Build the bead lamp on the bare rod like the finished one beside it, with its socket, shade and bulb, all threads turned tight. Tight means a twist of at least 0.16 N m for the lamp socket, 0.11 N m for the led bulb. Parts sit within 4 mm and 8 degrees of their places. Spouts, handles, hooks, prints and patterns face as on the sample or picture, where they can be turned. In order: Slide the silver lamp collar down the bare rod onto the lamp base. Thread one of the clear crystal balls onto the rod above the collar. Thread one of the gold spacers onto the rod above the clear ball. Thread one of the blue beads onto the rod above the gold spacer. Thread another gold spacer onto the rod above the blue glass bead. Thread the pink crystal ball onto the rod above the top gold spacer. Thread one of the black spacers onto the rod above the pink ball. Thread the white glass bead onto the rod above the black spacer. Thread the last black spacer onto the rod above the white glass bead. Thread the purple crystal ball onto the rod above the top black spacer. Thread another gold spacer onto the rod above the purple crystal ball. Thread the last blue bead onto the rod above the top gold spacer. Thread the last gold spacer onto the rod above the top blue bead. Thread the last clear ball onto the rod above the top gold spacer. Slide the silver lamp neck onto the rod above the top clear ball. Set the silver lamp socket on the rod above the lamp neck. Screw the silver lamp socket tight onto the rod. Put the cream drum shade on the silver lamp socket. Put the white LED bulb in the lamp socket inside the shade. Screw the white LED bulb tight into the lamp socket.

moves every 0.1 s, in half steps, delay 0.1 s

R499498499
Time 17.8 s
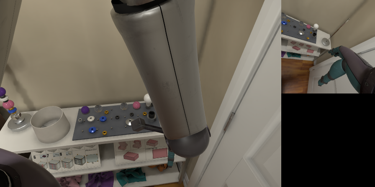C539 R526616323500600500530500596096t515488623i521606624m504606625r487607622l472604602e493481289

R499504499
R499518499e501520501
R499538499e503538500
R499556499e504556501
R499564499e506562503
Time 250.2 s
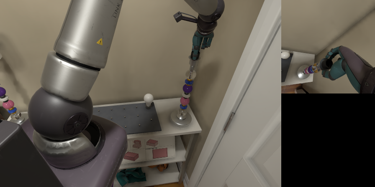C539 R560585418500600498513502599044t515517624i524576626m506576625r490540566l479539560e502492342

R501494496504422501500
hold
hold
hold
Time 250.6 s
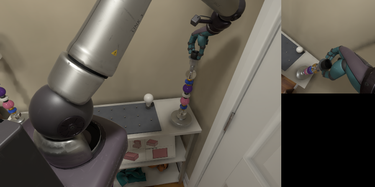C539 R561585418500600500473500596044t515517624i524576626m506576625r490540566l479539560e510496341

hold
hold
Rt500505500i500494500m500496501
hold
Rt500505500i500494500m500495500
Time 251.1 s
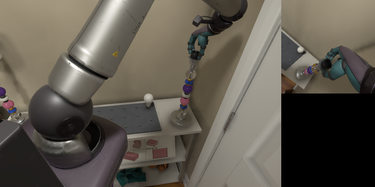C539 R561585418500600500471500596039t515520624i524573626m506574625r490540566l479539560e511497341

Rt500504500i500494500m500494500
Rt500504500i500498500m500494500
Rt500501500i499497500m500499500
Rt501512498i499492498m500495498r500500499l500500499
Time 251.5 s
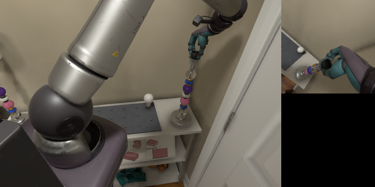C539 R561585418500600500471500596031t515523625i524569626m506569626r490540566l479539559e511497341

Rt502523493i498487496m500490495r500500497l500500497
R499500499500506500500t503529490i498484495m500487494l501500497
R499498499500528500500r500500497
R499498499500556500500t503526492m499488496r500500497l501501497
R497500500500590500500t502518495i498489497m499492497
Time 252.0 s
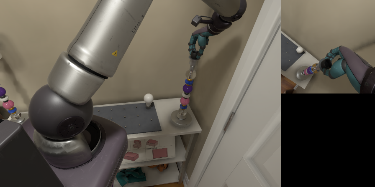C539 R561585418500600500478500597029t515525624i524568626m506568625r490540562l479539556e510496341

R497500497500614500500r500500497l500500498
R497500497499622499500r500501497l500500498
R497502497499622499500t503522494i498488497m500491497l500500498
R499502499499616499500t504525492i498486496m500490496r500501498l500501498e366496587
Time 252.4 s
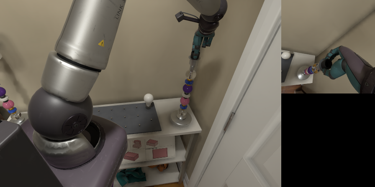C539 R561585418499600499536501593029t514524624i524568625m506568625r490541559l479540553e498489342

R499502499501612499500t504528491i498485496m500488496
R499504499501612499500r499501498l500501499
R499504499499616499500l500501499
R499502499499624499500r500501499
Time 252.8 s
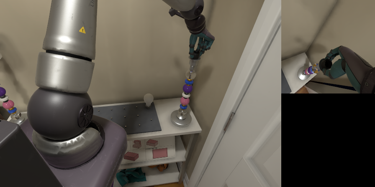C539 R561585418498600501584501555029t514524624i524568625m506568624r490542557l478541552e477490357

R500502500497632497500
R500502500497636497500e418668627
R500502500497640497500
R500502500496636499500
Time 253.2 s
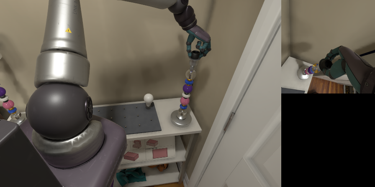C539 R561585418499600501599501487029t514524624i524567625m506568624r490542556l478541551e457509378

R499504499496620499500
R500504497497596500500
R499504496497562500500t508528491r499501500
hold
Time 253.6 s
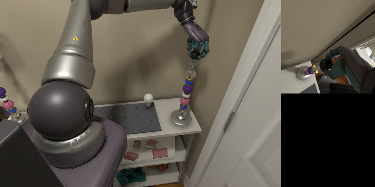C539 R561585419501600501570500429028t510524624i524566625m506569625r490542556l478541551e463530389

hold
Rt512528491
hold
hold
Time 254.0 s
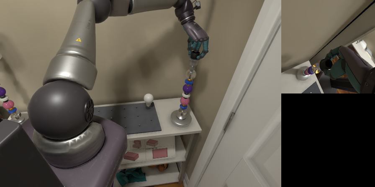C539 R561585419501600500566500425028t510525624i525567625m506569625r490543556l478541551e465531390

R499504496500514503500
R500504497500530503500
R500504497499534501500t512527491
R500504497499526501500
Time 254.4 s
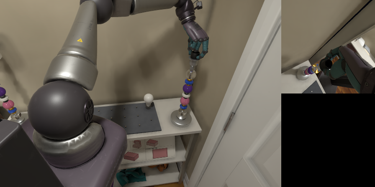C539 R561585419500600500558500419028t512525624i525566625m506569625r490543556l478541551e468532390

hold
hold
hold
R499502496501504501500
R499502496501516501500
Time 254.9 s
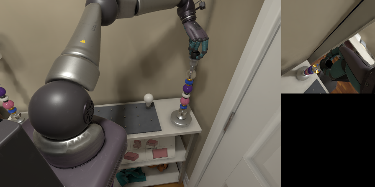C539 R561585419501600500554500416028t513525624i525566625m506569625r490543556l478541551e470533390

R499502496499526501500
R499504496499526501500t512527490m499487495
hold
hold
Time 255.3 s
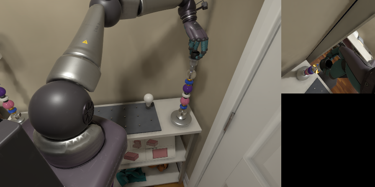C539 R561585419500600500546500411028t513525624i525566625m506569625r490543556l478541551e474534390

hold
R499502496
hold
R499502496501510501500
R499502496501522501500
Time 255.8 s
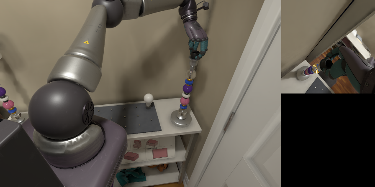C539 R561585419501600500543500410028t515525624i525567625m505569625r490543556l478541551e474535390

R499502496500528500500
R499502496499522501500
hold
hold
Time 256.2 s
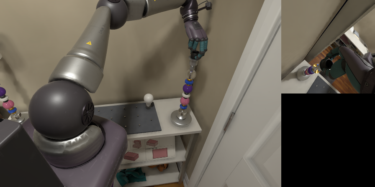C539 R561585419501600500534500406028t514525624i525566625m505569625r490543556l478541551e478536390

R497502494
hold
R497502494501506501500t511527491i496486495
R497502494501518501500
R497502494501528501500
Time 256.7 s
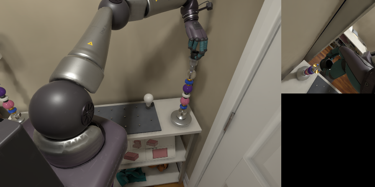C539 R561585419501600500532500405028t514525624i525566625m505569625r490543556l478541551e479536389

R497502494499526501500
R496502496499518501500
hold
Rt504525491i498488496m501486495
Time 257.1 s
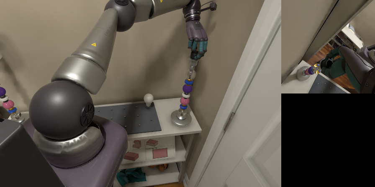C539 R561585418501600500521500402025t520526624i524565625m505569625r490543556l478541551e484537389

hold
Rt501524492
hold
Rt500512497i499494499m500493498
Rt501500500i499500500m500499500
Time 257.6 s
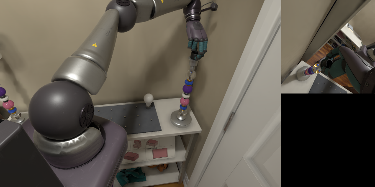C539 R561585418500600499519499402025t521527624i524565625m506569625r490543556l478541551e485538388

R496488501501498501500t500498500i500502500m500502500
R496466501t500496500i500504500m500503500
R477450500501492501500t499490500i500509500m500508500r500499502l500499501
R446444498501482501500t497491501i499509500m500508500r500500504l501497503e427464506
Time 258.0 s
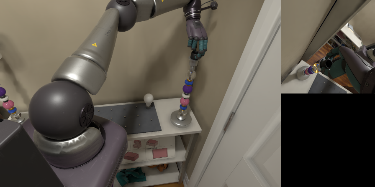C539 R561583419500600500520500402034t521524624i525571625m506574625r490543556l478541551e485537388

R408460497501470501500t496494501i498508500m501505500r500499504l501498505
R378486495501462504500t496498500i499503500m501499500r501497504
R363506494501456504500t497500500i500499500r500498504l500500502
R357516494500454506500m500498500r500499505l500500502
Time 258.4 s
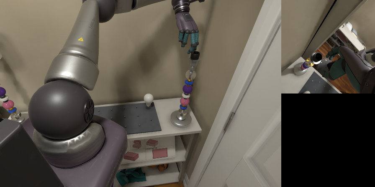C539 R547577419498600501535501406048t517516624i523579625m507579625r490540562l479539556e469530389

R356520493500454506500e334470466
R356522493500454506500l501500502
R357522494500454506500
R357522494501452504500l500500502
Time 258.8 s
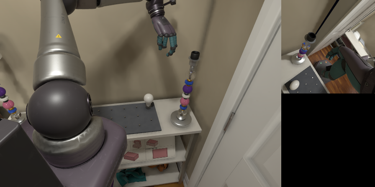C539 R524581418495600501558503418046t515516624i524577625m507578625r490540566l479539558e442524385

R357522494501452504500
R357522494501452504500l500500501
R357524494500454506500e396482417
R359526496500452506500
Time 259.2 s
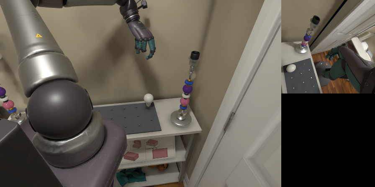C539 R500584418493600500577506437046t515516624i524577625m507578625r490540566l478539560e421519373

R360530494500452506500
R361536496500452506500
R363544494501452504500
R364550496501452504500
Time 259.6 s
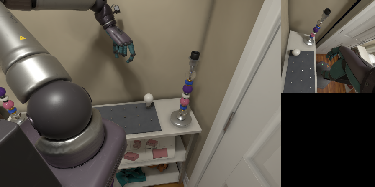C539 R478590417490600498591508459046t515516624i524577625m507578625r490540566l478539560e406517359

R367558496503452506500e443504424
R371564494501452507500e450508431
R376570495501452507500
R378576495501452507500
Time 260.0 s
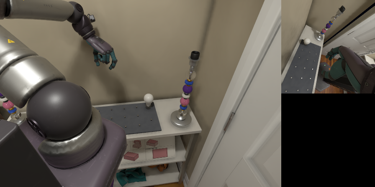C539 R456599417489599496598511485046t515516624i524577625m507578625r490540566l478539560e397517347

R381582495501452504500
R384586495501452504500
R385590494503452506500
R387590495501452507500
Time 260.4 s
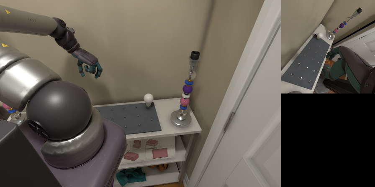C539 R435614417487599493598513514046t515516624i524577625m507578625r490540566l478539560e390520338

R387590495501454507500e470538473
R387588498503454506500
R385590497503454506500
R385588497503452506500
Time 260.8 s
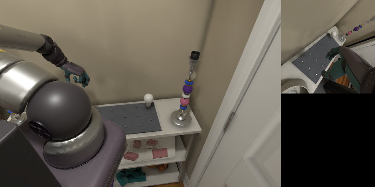C539 R419627416487599490592516536046t515516624i524577625m507578625r490540566l478539560e386525335

R387590495501452507500
R387590495501452507500
R391590497503456506500
R397588497501458504500
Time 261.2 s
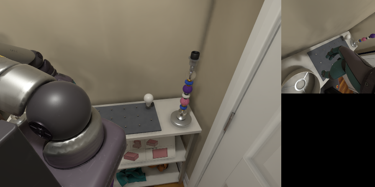C539 R400642416487598487579518559046t515516624i524577625m507578625r490540566l478539560e383531333

R419582496501466504500
R448570496
R475550497
R490528499501496501500
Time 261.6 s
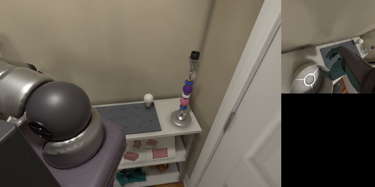C539 R388654416487598486567519572046t515516624i524577625m507578625r490540566l478539560e380540334

hold
hold
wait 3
R504498499
R507498499
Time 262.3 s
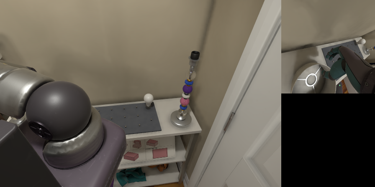C539 R387657416487598486566519573046t515516624i524577625m506578625r490540566l478539560e380543334

hold
hold
hold
hold
R501514499t500511500i500489500m500489500
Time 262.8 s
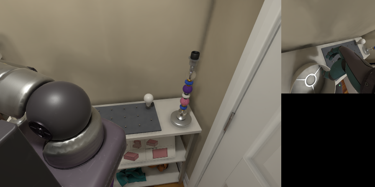C539 R388657416487598486566519573046t515516624i524577625m506578625r490540566l478539560e380542334

R501532499t500507499i500497499m500497499
R504550499t500503500i500497500m500497500
R504558499t500503500i500496500m500495500
R504552499i500496500m500496500
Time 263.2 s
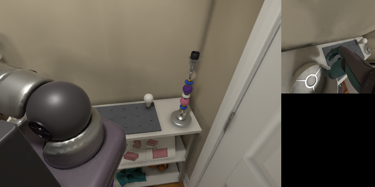C539 R388662416487598486566519573035t515523624i524572625m507572625r490540566l478539560e380545335

R503542497t500504500i500496500m500495500
R503524497t500509498i499496499m500496499r500500499l501500499
Rt499500500i500501500m499500500r500501500l501500500
Rt500507498i500497499m500497499r500500499l500500499
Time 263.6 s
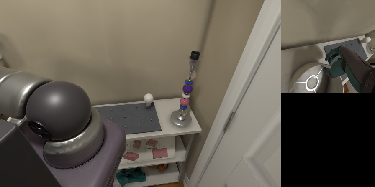C539 R388669416487598486566519573021t515530624i523566625m506566625r490540566l479539559e380551337

Rt500497501i500502501m500501501r500500501l500500501
Rt500503500i500498500m500498500r500500499l500501500
Rt500496501i500501501m500501501r500500501l500500501
Rt500503500i500496500m500495500
Ri500496500
Ri500495500m500495500
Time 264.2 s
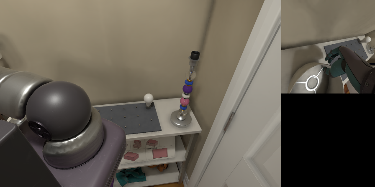C539 R388669416487598486566519573018t515531624i524565625m506563625r490540566l478539560e380551337

Rt500503500i500495500m500495500
Ri500495500m500495500
Rt500503501i500495500m500495500
Rt500503500i500495500m500495500
